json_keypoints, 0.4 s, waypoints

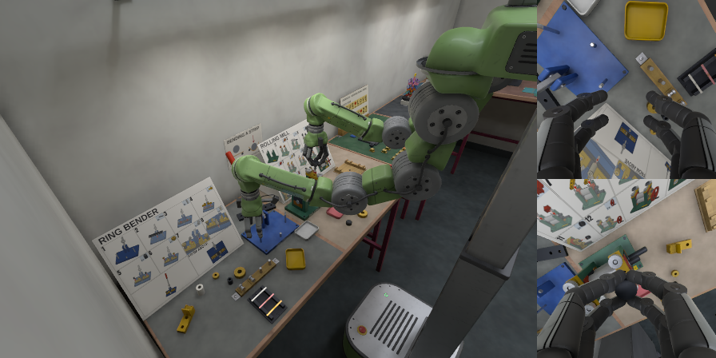R 529 32 211, -1 -1 -100, -48 -88 1, 0, tips 19 -8 145, 18 8 145, -18 7 144, -18 -8 145. L 488 433 148, 0 -1 -100, -72 70 -1, 49, tips 19 33 147, 18 -32 146, -18 -32 146, -18 32 146. Base. Camera -63 849 841, 61 -55 -58, -71 -71 -7
{"right": {"points": [530.2, 33.0, 330.8, 533.6, 40.7, 210.7, 524.0, 23.2, 211.0], "thumb": [19.1, -8.0, 145.0], "index": [18.4, 7.7, 144.8], "middle": [-18.4, 7.5, 144.4], "ring": [-18.4, -8.0, 144.8]}, "left": {"points": [488.0, 433.7, 268.0, 463.5, 457.0, 147.9, 512.9, 408.9, 148.2], "thumb": [18.7, 32.5, 146.8], "index": [18.4, -32.4, 146.3], "middle": [-18.4, -32.4, 146.2], "ring": [-18.4, 32.2, 146.4]}, "base": [0.0, 0.0, 0.000]}

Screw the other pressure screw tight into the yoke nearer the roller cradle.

{"right": {"points": [530.9, 38.4, 326.4, 535.3, 46.7, 206.3, 526.1, 28.9, 206.4], "thumb": [18.5, -3.5, 142.5], "index": [18.4, -1.8, 140.8], "middle": [-18.4, 0.5, 141.2], "ring": [-18.4, 1.0, 140.3]}, "left": {"points": [487.9, 433.4, 268.2, 463.2, 456.9, 148.1, 512.9, 408.4, 148.4], "index": [18.4, -32.2, 146.1], "middle": [-18.4, -32.1, 146.3], "ring": [-18.4, 32.0, 146.3]}}
